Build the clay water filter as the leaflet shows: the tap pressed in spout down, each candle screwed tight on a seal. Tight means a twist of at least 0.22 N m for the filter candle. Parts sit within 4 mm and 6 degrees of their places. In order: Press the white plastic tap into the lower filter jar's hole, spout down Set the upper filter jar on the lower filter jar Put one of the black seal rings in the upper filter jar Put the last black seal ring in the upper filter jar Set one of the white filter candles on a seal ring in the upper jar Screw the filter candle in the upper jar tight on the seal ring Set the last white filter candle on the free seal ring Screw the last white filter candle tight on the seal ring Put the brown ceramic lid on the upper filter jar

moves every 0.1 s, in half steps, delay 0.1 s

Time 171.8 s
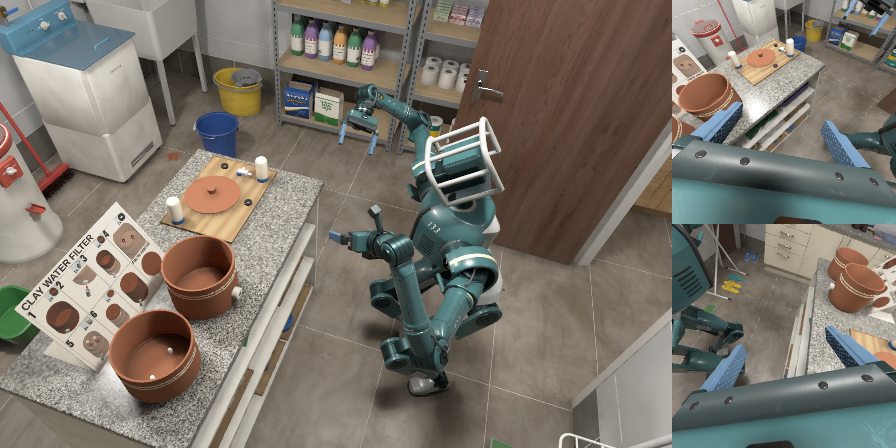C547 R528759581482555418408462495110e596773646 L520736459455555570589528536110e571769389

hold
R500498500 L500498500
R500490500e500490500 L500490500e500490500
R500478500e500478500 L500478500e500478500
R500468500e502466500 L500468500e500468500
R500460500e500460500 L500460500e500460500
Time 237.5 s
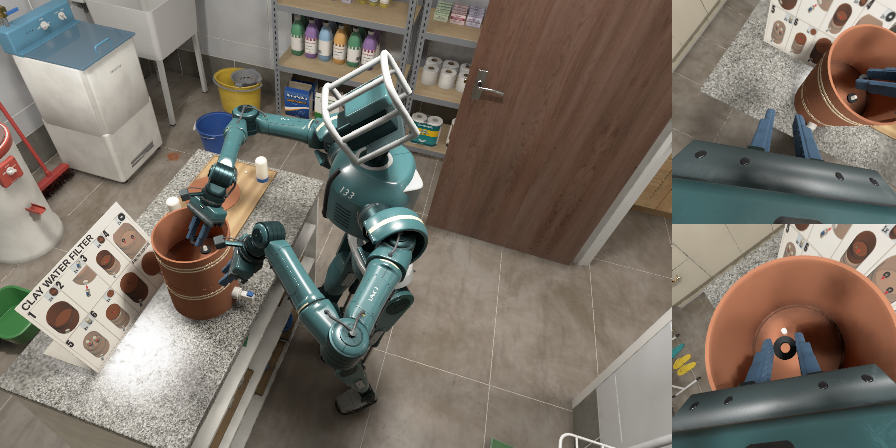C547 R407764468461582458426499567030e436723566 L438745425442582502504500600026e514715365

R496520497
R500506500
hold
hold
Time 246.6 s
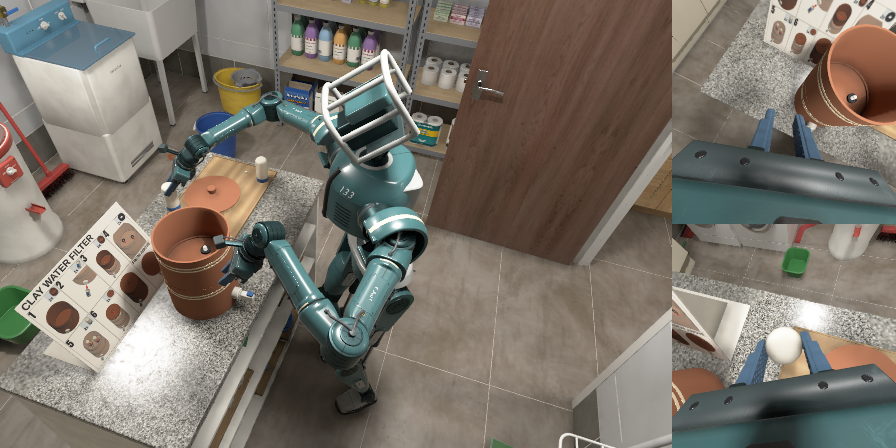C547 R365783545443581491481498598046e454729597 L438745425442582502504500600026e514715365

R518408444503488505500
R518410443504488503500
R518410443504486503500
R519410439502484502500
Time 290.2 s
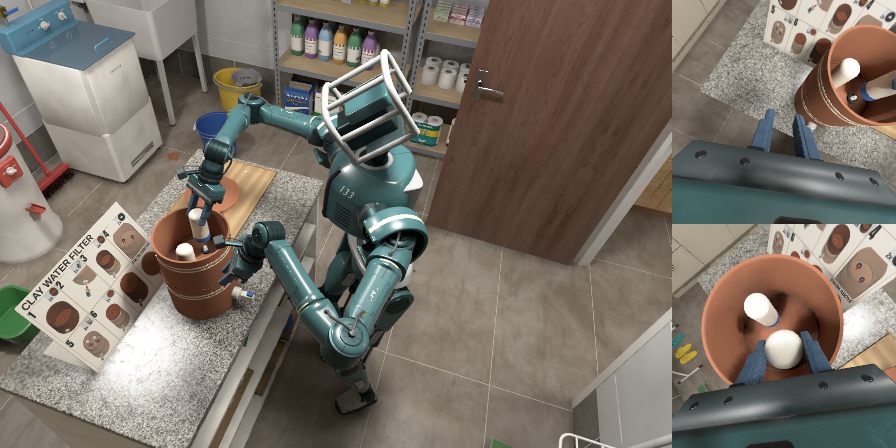C547 R408754481467587462426501567046e439718575 L438745425442582502504500600026e514715365

hold
R502510498
R502522498
R502536498
R502542500502498500500
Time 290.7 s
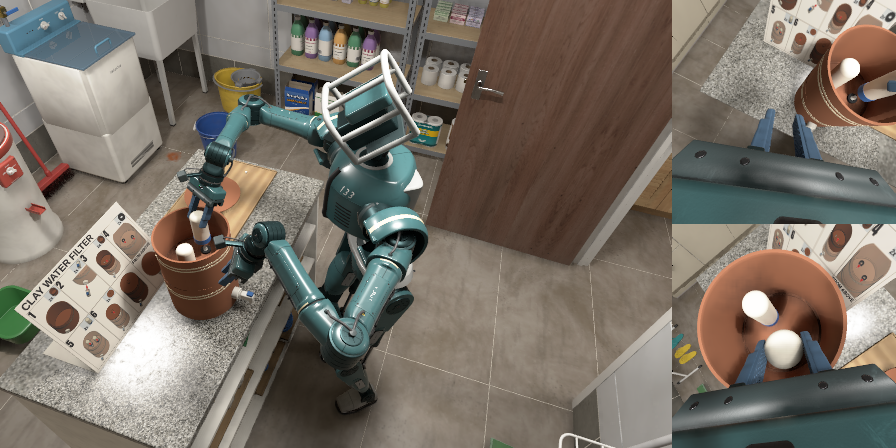C547 R408756481467587462426501567046e439719575 L438745425442582502504500600026e514715365

R502536500
R502526500
R500518498
R500516498
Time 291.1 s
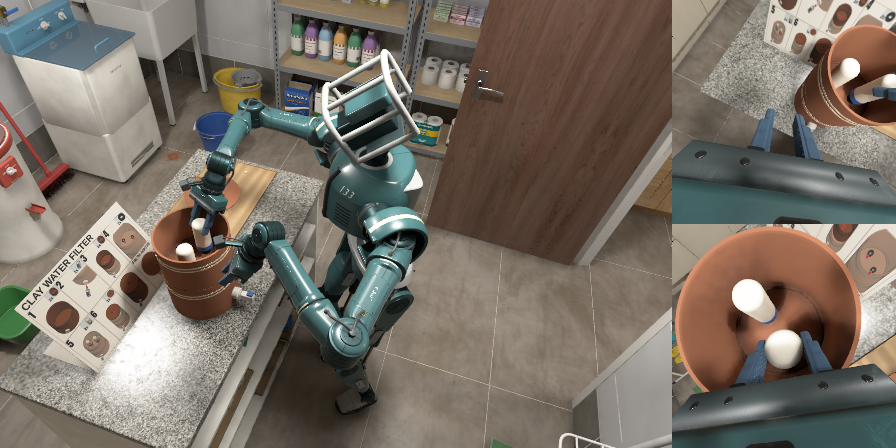C547 R408764481467587463425500567046e439723575 L438745425442582502504500600026e514715365

R500512500
R500508502
hold
hold
R500500500500500500500
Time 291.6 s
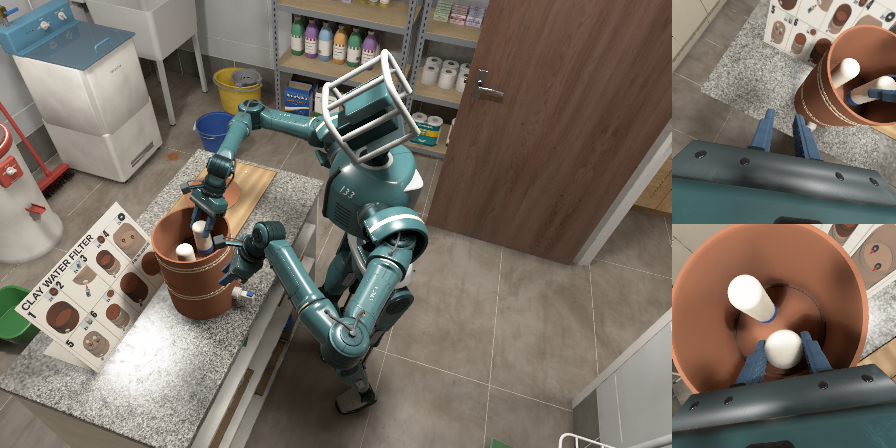C547 R408766481467587462425501567046e439724575 L438745425442582502504500600026e514715365

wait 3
R500500500500500500515
R500500500500500500513
hold
hold
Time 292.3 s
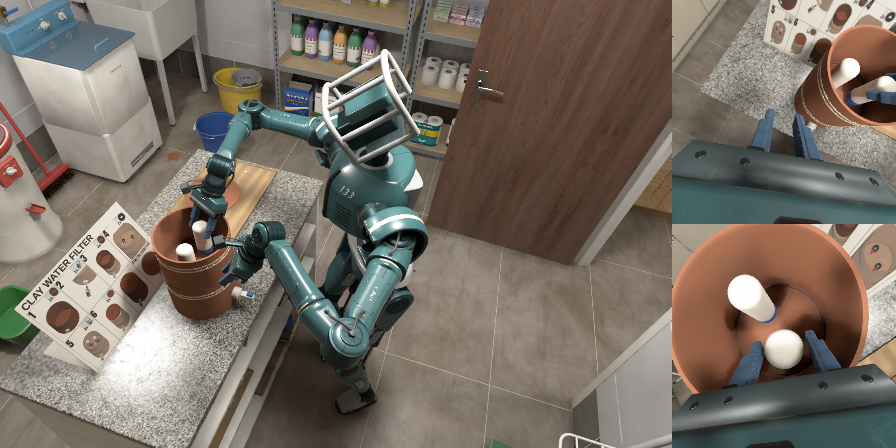C547 R408766481467587462425501567059e439724575 L438745425442582502504500600026e514715365

R500502500502500498500
R502506502508500493500
R502508502515500489500
R502508502520500482500
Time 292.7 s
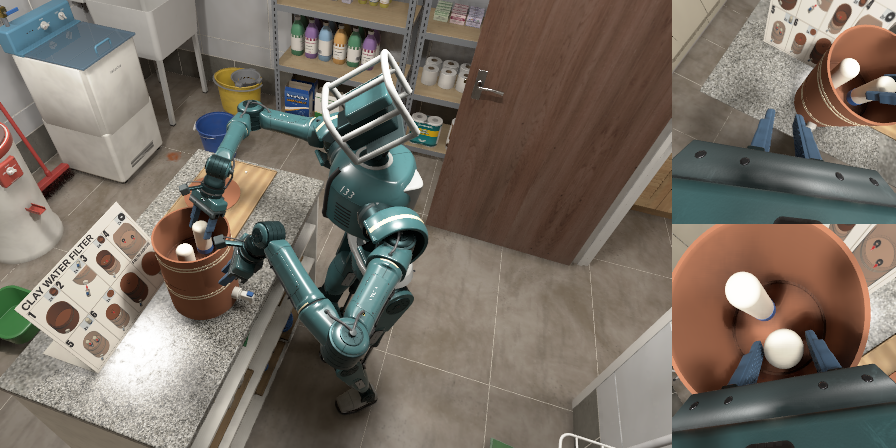C547 R408767481470589466425501567059e439723574 L438745425442582502504500600026e514715365

R504506503525502479500
R503506505527500477500
R503504505527500477500
R505504505525500477500
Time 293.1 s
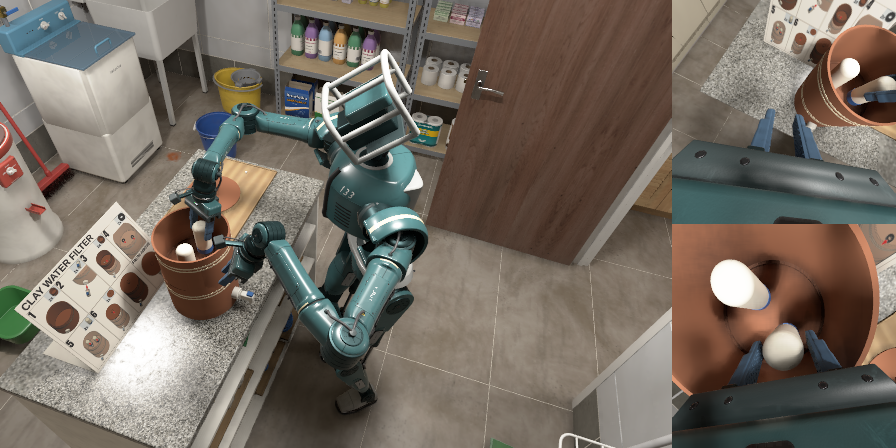C547 R409769482485597483425500567059e436721565 L438745425442582502504500600026e514715365

R505504503523500478500
R504502503520500484500
R502500502515500489500
hold
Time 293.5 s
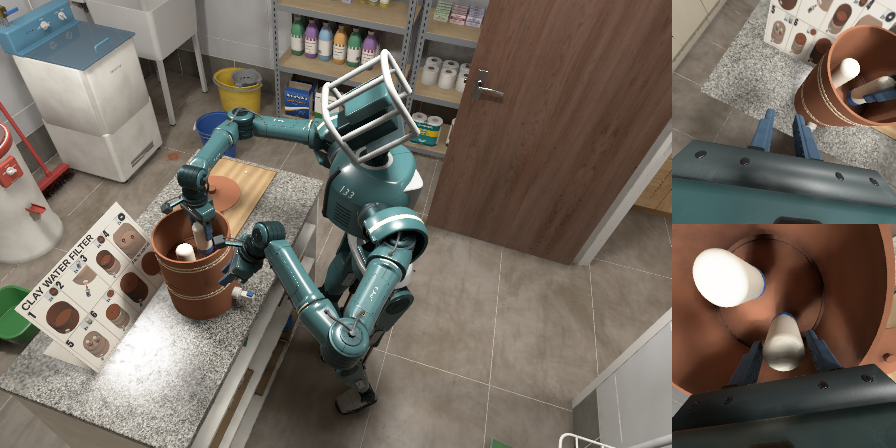C547 R410769482499600499425500567059e434719555 L438745425442582502504500600026e514715365

hold
hold
R498498498498502500477
hold
R500500500500500500500
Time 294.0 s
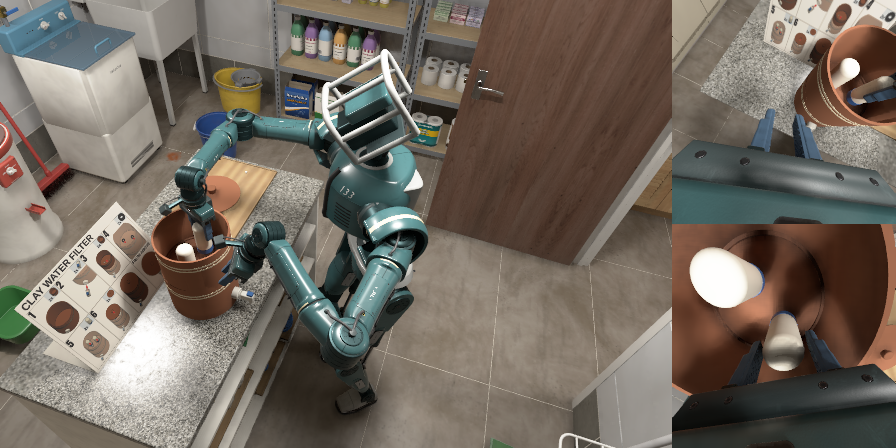C547 R410769482501600500426500567055e433719553 L438745425442582502504500600026e514715365

hold
hold
hold
R500500500500544500500
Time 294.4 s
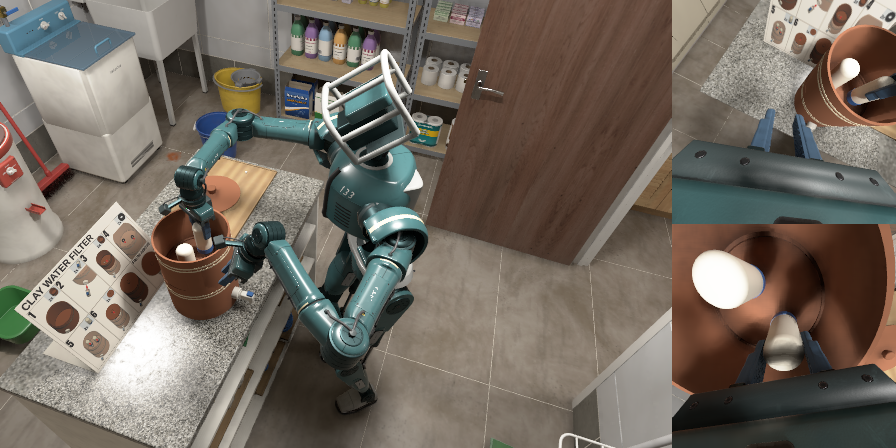C547 R410769482501600500426501567046e433719553 L438745425442582502504500600026e514715365

R500502500500588500500
R500502500500604500500
R500502500500606500500
R500502500500606500500
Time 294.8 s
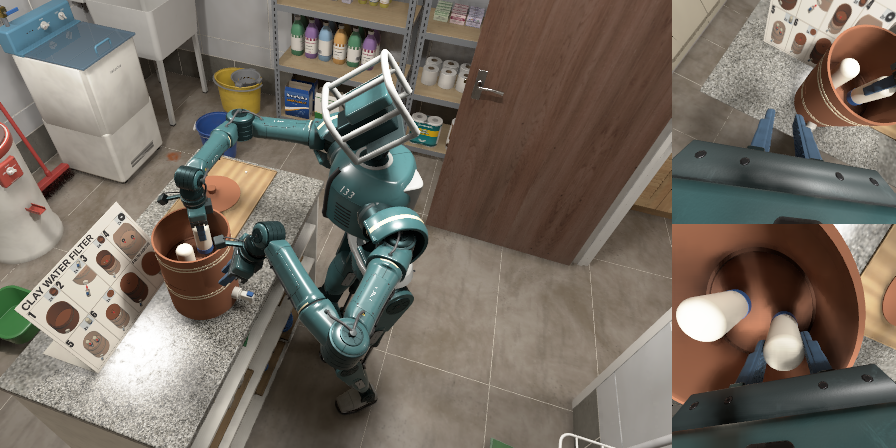C547 R410769482501600500477500597046e433719553 L438745425442582502504500600026e514715365

R500502500500606500500
R500502500500608500500e500496500
R500502500500608500500
R500502500500606500500
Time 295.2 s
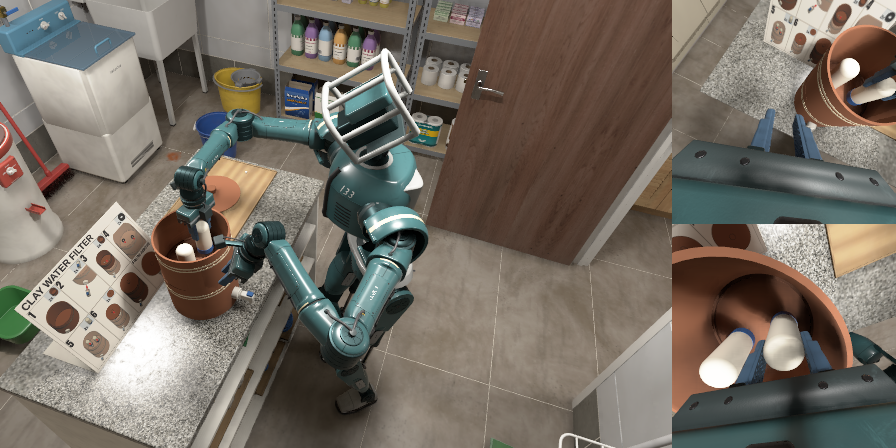C547 R410769482501600500553499585046e433719553 L438745425442582502504500600026e514715365

R500502500500606500500
R500502500500606500500
R500502500500600500500
R500502500500562500500
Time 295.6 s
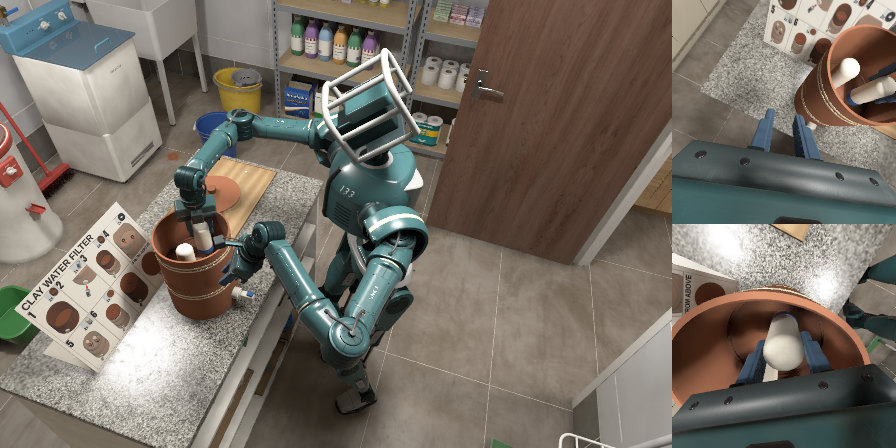C547 R410769482501600501597499523046e433719553 L438745425442582502504500600026e514715365

R500500500500524502500
hold
hold
R500500500500498502514
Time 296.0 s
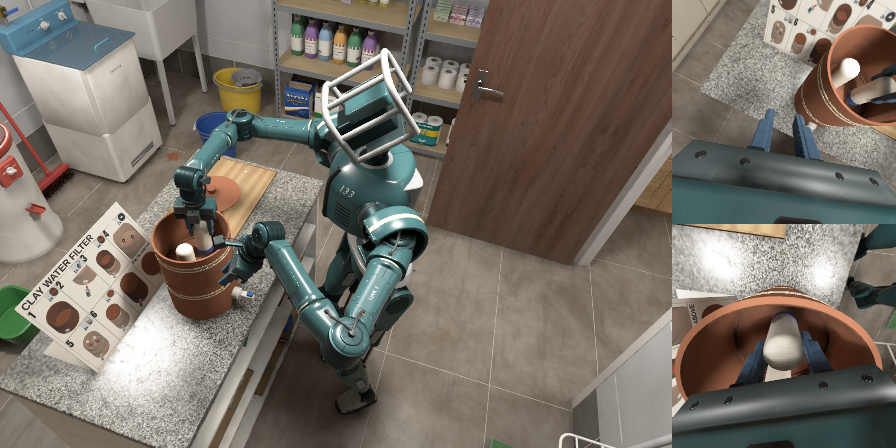C547 R410769482501600501600499503046e433719553 L438745425442582502504500600026e514715365

R500500500500498502509
hold
hold
R500500500500492500500
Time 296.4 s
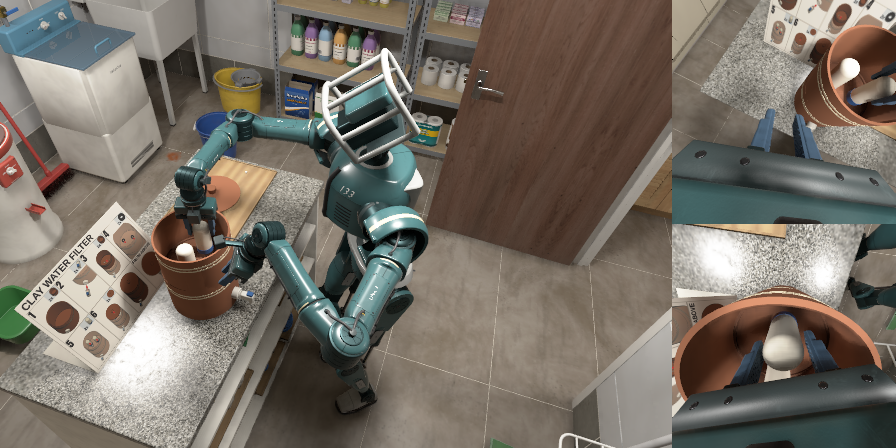C547 R410769482500600500600500504055e433719553 L438745425442582502504500600026e514715365

R500500500500454500500
R500500500500412500500
R500500500500392500500
R500500500500388500500
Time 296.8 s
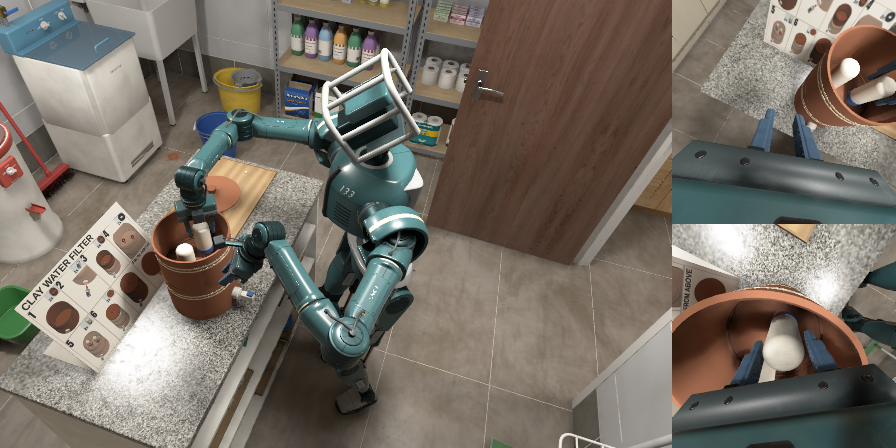C547 R410769482500600500589500546055e433719553 L438745425442582502504500600026e514715365

R500500500500388500500
R500500500500388500500
R500500500502388500500
R500500500502388500500
